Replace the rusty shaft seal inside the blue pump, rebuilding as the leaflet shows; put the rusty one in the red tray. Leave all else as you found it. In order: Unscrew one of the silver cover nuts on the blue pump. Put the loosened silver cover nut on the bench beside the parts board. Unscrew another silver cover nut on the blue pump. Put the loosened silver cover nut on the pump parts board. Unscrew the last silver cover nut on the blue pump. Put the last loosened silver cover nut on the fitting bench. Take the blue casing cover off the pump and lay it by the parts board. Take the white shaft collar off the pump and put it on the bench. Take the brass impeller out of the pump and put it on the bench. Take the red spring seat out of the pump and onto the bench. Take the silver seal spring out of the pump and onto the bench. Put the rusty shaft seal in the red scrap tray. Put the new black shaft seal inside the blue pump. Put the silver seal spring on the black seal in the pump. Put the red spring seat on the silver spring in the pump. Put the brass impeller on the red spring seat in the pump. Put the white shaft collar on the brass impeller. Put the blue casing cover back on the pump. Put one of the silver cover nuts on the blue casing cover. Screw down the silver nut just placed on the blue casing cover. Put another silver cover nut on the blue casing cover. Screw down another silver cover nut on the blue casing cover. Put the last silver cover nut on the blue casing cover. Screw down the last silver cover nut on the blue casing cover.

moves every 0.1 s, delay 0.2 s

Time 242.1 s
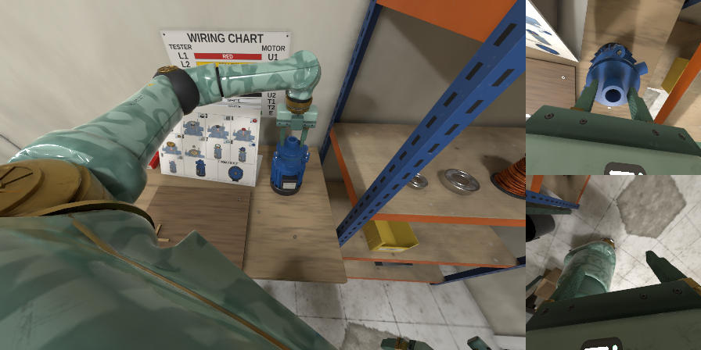C550 R587655227500600500572500431110e585597155 L526596362500600500600500491052e456544344 E536550

hold
L500494499
L499487499
L499479500
L500476496500501500495
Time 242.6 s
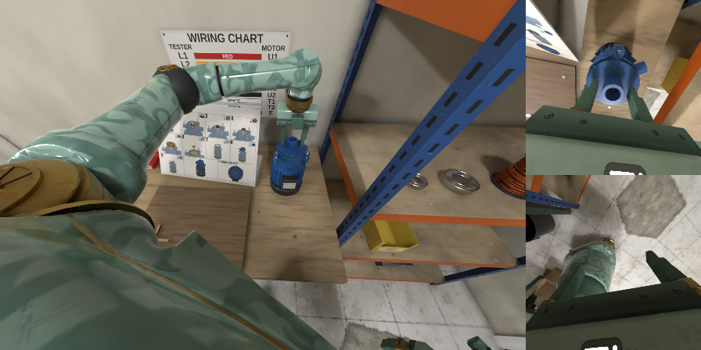C550 R587655227500600500572500431110e584597155 L526594361500600500600500491052e456543344 E536550

L501482480500504500500
L502494462500508500494
L502507451500510500500
L502519447500511500495e500513500
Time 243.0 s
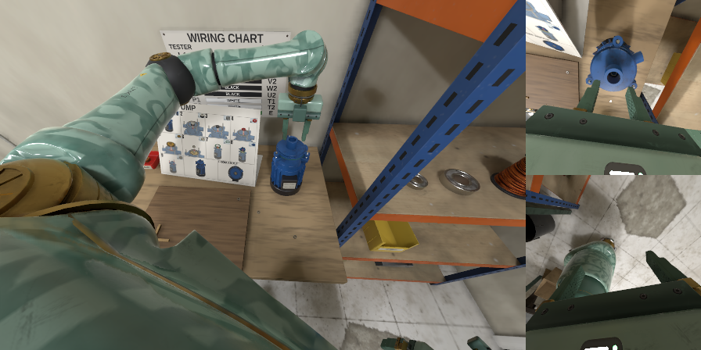C550 R587655227500600500572500431110e585597155 L526587353500600500599500485040e455538344 E536550

L502531450499511500500e503521499
L502538455499510500496e506525498
L502543459499509500500e508528497
L502545461499508500496e509530496
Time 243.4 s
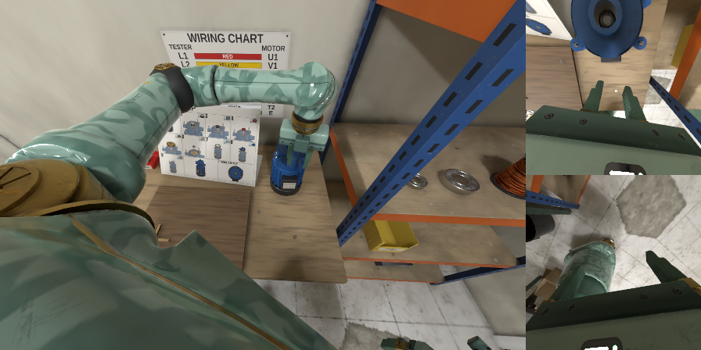C550 R587656227500600500572500431110e585598155 L527601331500600501595500468031e456546344 E536550

L502545463500508500500e510531494
L501546463500508500496
L501546463500508500500
L501545465500507500500
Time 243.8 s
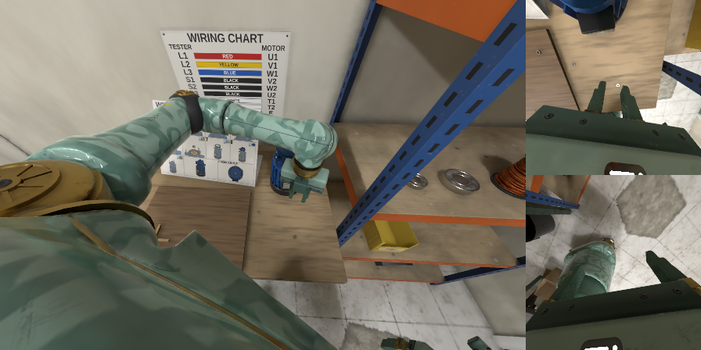C550 R587655227500600500572500431110e585597155 L528621315500600500590501457023e460559341 E536550

L501541471500506499500
L501537478499505499500
L500527488
L499517497500501500503
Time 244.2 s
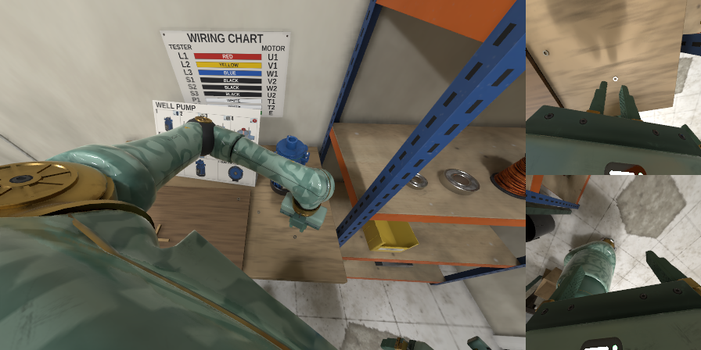C550 R587655227500600500572500431110e584598155 L529637304500600500587500450023e465572336 E536550

L500508500
L500502500500500500495
hold
hold
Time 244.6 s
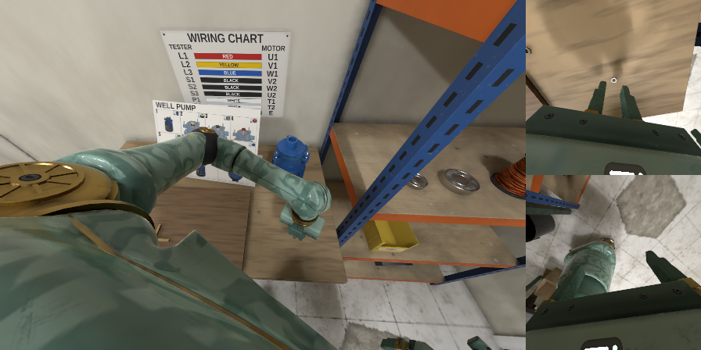C550 R587655227500600500572500431110e584597155 L529642303500600500586500449021e465575334 E536550

hold
L500504500500502499500
L500509500500504499500
L499513500500504500500
L500515500
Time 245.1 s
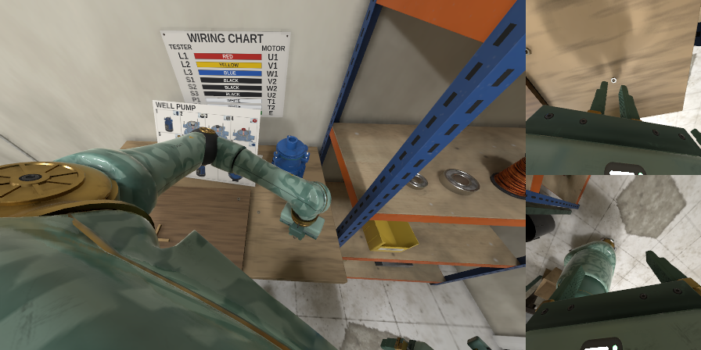C550 R587655227500600500572500431110e585598155 L529644303500600500585500447021e464576334 E536550

L500512499
L500507500
L499503500
L499500500500500500479
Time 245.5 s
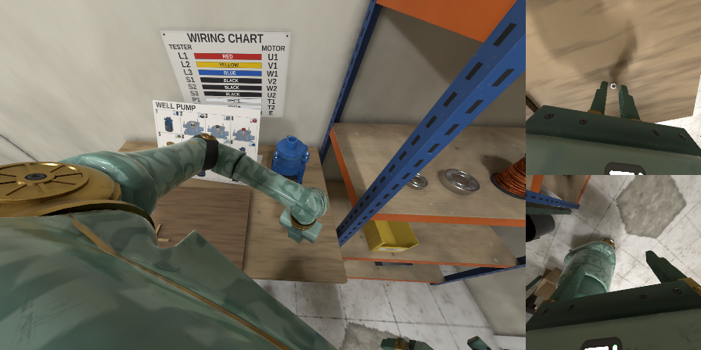C550 R587655227500600500572500431110e584598155 L529649303500600500584500445021e464578332 E536550

hold
hold
hold
hold
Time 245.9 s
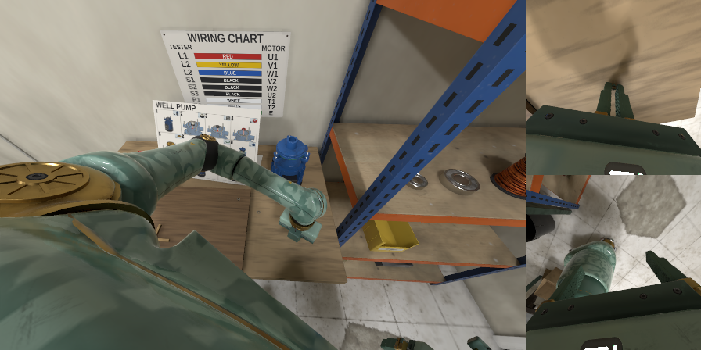C550 R587655227500600500572500431110e585597155 L528649303500600500584500445009e464578332 E536550

hold
L500491500
L500481500
L499468502
L498459505
L495454516
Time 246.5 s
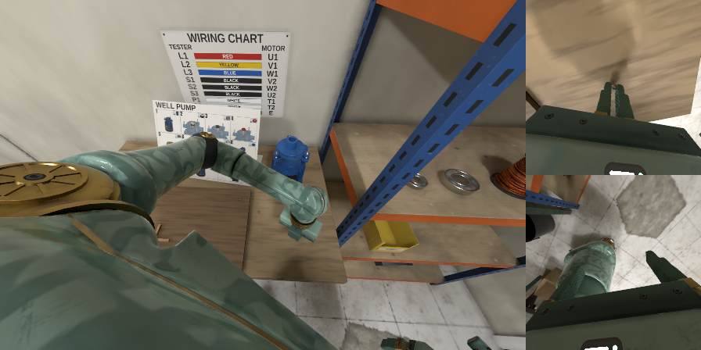C550 R587655227500600500572500431110e584597155 L528641304500600500584500445009e464574335 E536550

L491454528500499501500e484470513
L488455536500498501500
L487456540500498500500
L488457541
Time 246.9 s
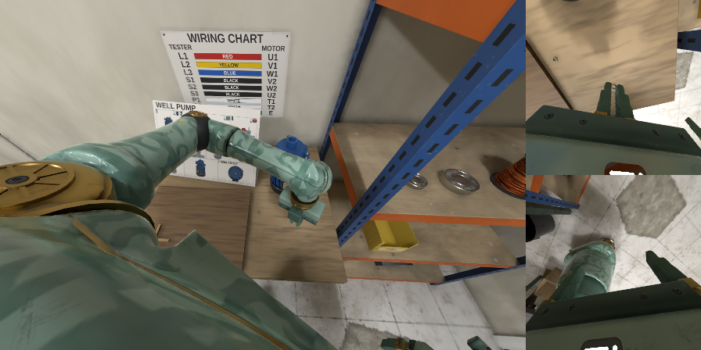C550 R588656227500600500572500431110e584598155 L525622314500600500584500446009e458562340 E536550

L488457540500498501500
L487457540500498501500
L487459542
L486465545500499500500
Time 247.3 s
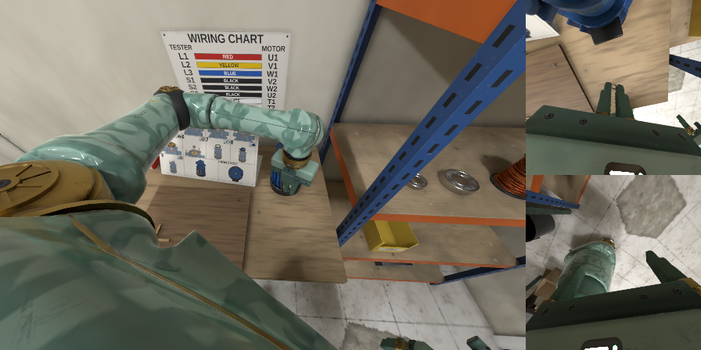C550 R587656227500600500572500431110e584598155 L520604331500600500586500448009e448549343 E536550

L485472546500498500500
L487481539
L490490528501499500500
L495496515
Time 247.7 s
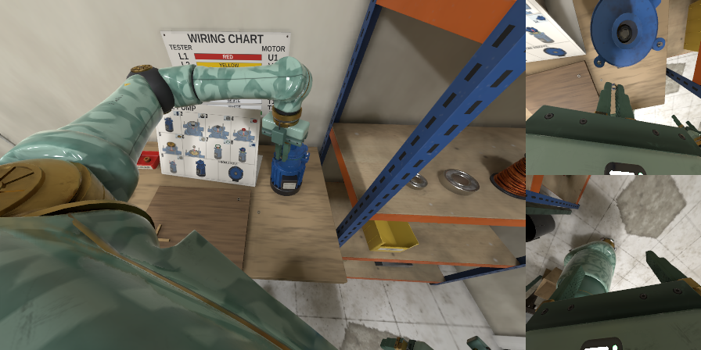C550 R587656227500600500572500431110e584598155 L515592348500600499587499450009e442542343 E536550

hold
hold
hold
hold
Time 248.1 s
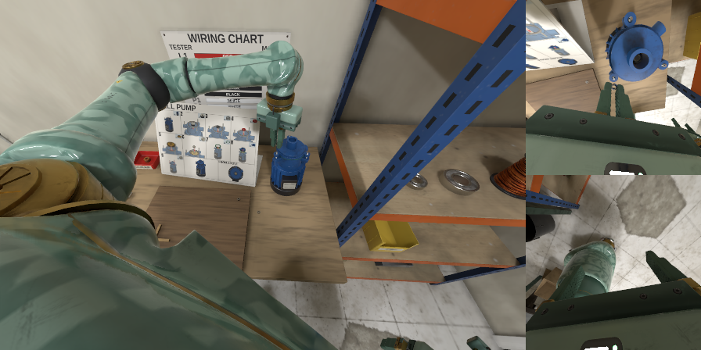C550 R587656227500600500572500431110e584598155 L513591354500600500587500450009e441542343 E536550

L500504500
L501509500500499500500e502509500
L501515500
L500518500
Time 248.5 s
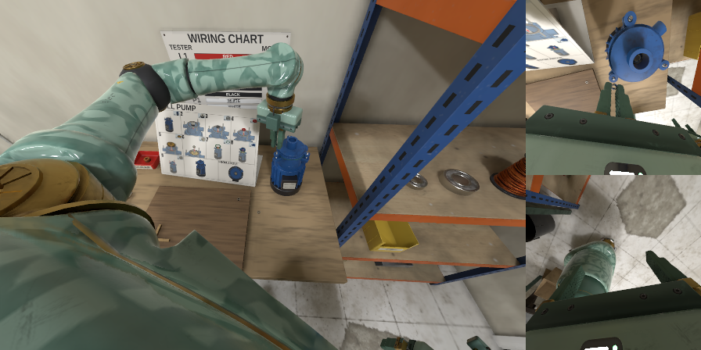C550 R587656227500600500572500431110e584598155 L513592354500600500587500451009e442544343 E536550

L500514500
L500508499500500500500
hold
hold
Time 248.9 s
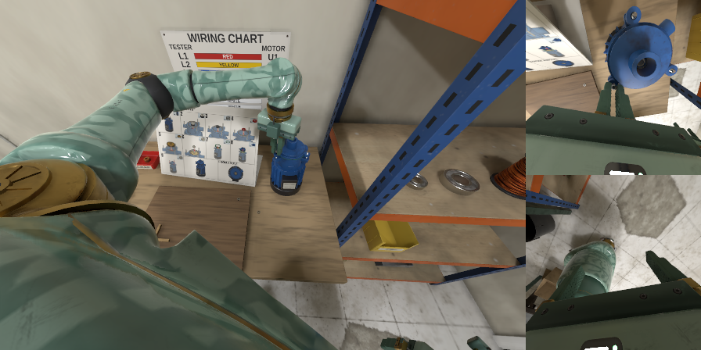C550 R588655227500600500572500431110e585598155 L513598354500600500587500451009e442547343 E536550

L499501500500525500500
L499501501500549500500
L499501501500559500500
L499501502500558500500
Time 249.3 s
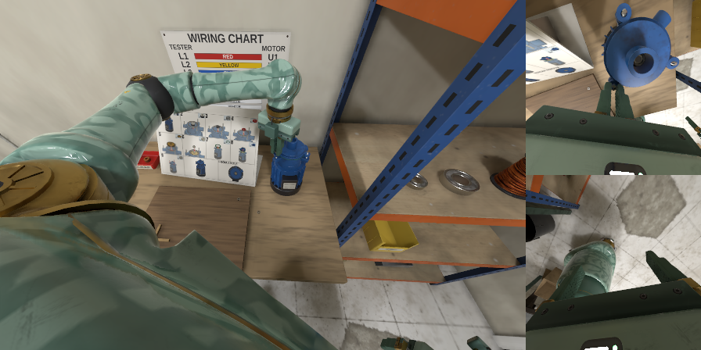C550 R587655227500600500572500431110e585598155 L513598354500600500565500424009e442549343 E536550

L499501501500548500500
L499500501500534500500
L500499501500518500500
L500497500
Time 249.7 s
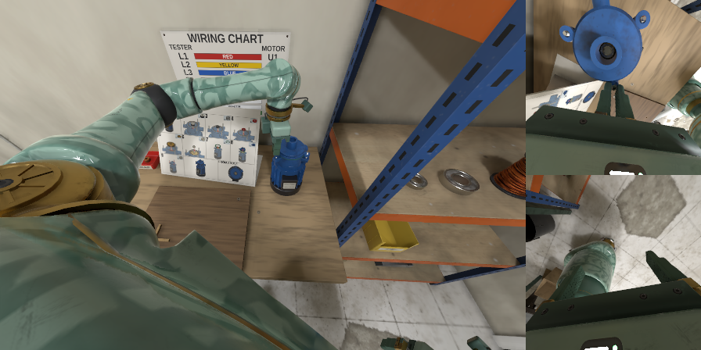C550 R587656227500600500572500431110e584598155 L513598355500600500498500400009e442552342 E536550

hold
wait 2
L500498500
L500500499500496500514
L500500498500476500505
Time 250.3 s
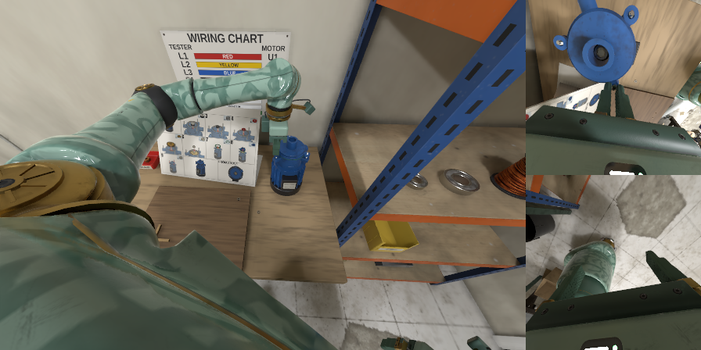C550 R587655227500600500572500431110e584598155 L513598355500600500496500400009e442552342 E536550

L500500498500453500500e499494501
L501500498500442500500
L501500497500443500500
L500499498500453501500
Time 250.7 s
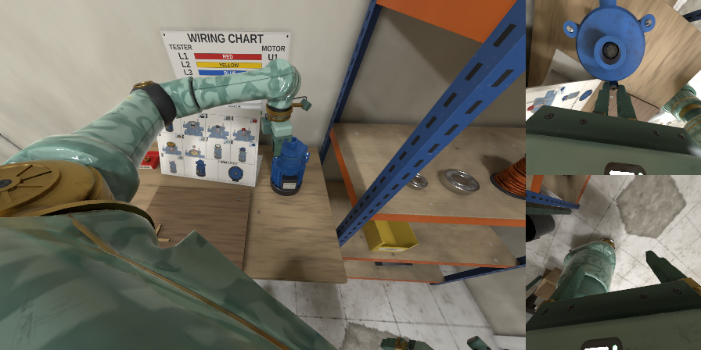C550 R587655227500600500572500431110e585598155 L513598354500600500541500409014e442550342 E536550

L500499499500471500486
L500500500500507500500
L500499500499541500500
L499499501499557500500
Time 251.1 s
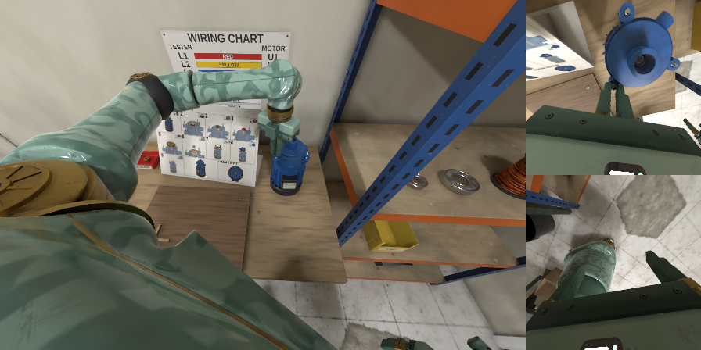C550 R588655227500600500572500431110e585598155 L513598354500600501583500444009e442547343 E536550

L500499501500558499500
L500499501500548499500e501513498
L500499500500530499515
L501499499500494500505
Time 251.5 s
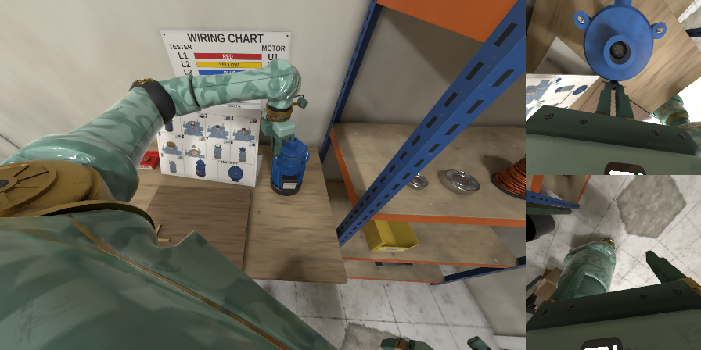C550 R587655227500600500572500431110e585597155 L513598354500600500519500402009e442552342 E536550

L501500498500460500500
L501500498500443500500
L500500498500442500500
L500499498500453500500
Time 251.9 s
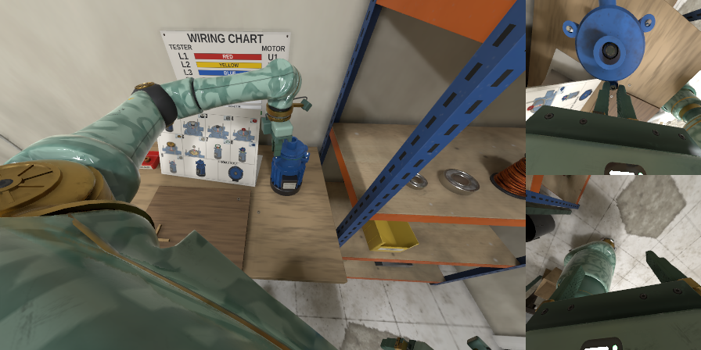C550 R587655227500600500572500431110e584598155 L513598354500600500551500414014e442550343 E536550

L500499499500471500486
L500500500500507500500
L500500500500541500500
L499500501500557500500e500515498
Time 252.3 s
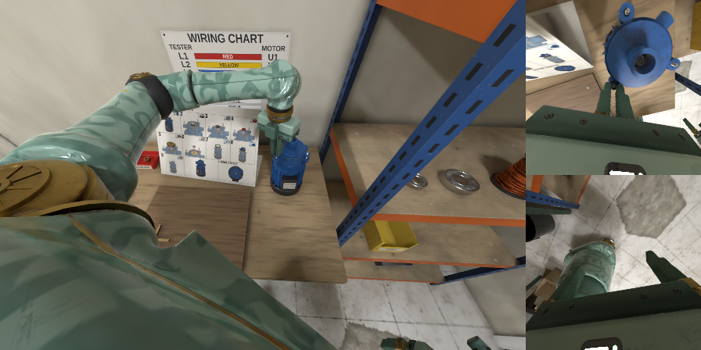C550 R587655227500600500572500431110e585598155 L513598354500600500583500444009e442547343 E536550

L500499501500559500500
L500499501500549500500
L501499500500531499514
L501499499500494499505
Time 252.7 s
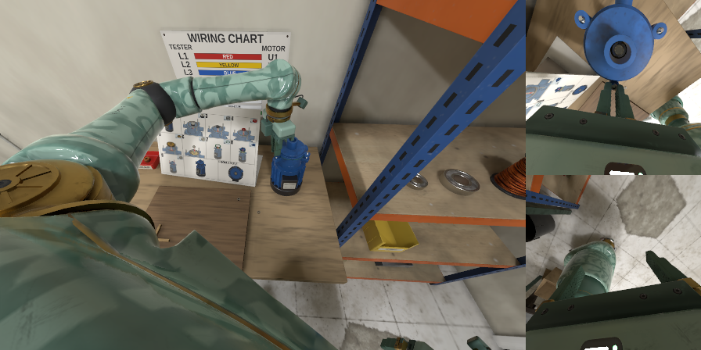C550 R588655227500600500572500431110e585598155 L513598354500600500513500401009e442552342 E536550

L500500498500459500500
L500500498500444500500
L501500498500443500500
L501499499500453500500
